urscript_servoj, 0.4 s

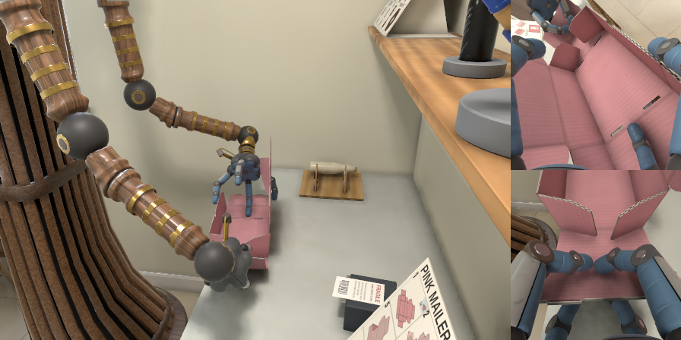R joints 11 17 13 48 40 -94 9, 558 -197 807, -8 78 -62, 75 -36 -55, 14, tips 0 -19 171, 13 -2 168, -2 15 168, -14 3 169. L joints -52 3 72 69 57 -91 -30, 525 109 852, 12 -88 -46, -99 -8 -11, 177, tips 0 96 178, 94 0 179, -1 -101 177, -86 0 179. Torso joints 630. Base. Camera 804 -1079 1490, -18 90 -40, 98 19 -2
servoj([0.1994, 0.3043, 0.2264, 0.8449, 0.6900, -1.6475, 0.1488]) # right
rq_move(236) # right
set_thumb([0.000, -0.019, 0.171]) # right
set_index([0.013, -0.002, 0.168]) # right
set_middle([-0.002, 0.015, 0.168]) # right
set_ring([-0.014, 0.003, 0.169]) # right
servoj([-0.8991, 0.0595, 1.2609, 1.2067, 0.9931, -1.5812, -0.5271]) # left
rq_move(24) # left
set_thumb([0.000, 0.096, 0.178]) # left
set_index([0.094, 0.000, 0.179]) # left
set_middle([-0.001, -0.101, 0.177]) # left
set_ring([-0.086, 0.000, 0.179]) # left
set_torso([0.630])
set_base([0.000, 0.000, 0.0000])

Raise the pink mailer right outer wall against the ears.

servoj([0.0803, 0.1958, 0.2117, 1.0884, 0.7798, -1.6725, 0.3246]) # right
rq_move(173) # right
set_thumb([0.000, -0.035, 0.179]) # right
set_index([0.036, 0.000, 0.179]) # right
set_middle([0.000, 0.048, 0.183]) # right
set_ring([-0.049, -0.002, 0.183]) # right
servoj([-0.8352, 0.1086, 1.2836, 1.1349, 0.9441, -1.6242, -0.6026]) # left
rq_move(43) # left
set_thumb([0.000, 0.095, 0.178]) # left
set_middle([0.001, -0.087, 0.180]) # left
set_ring([-0.140, -0.002, 0.159]) # left
set_torso([0.628])
set_base([0.000, 0.000, -0.0012])
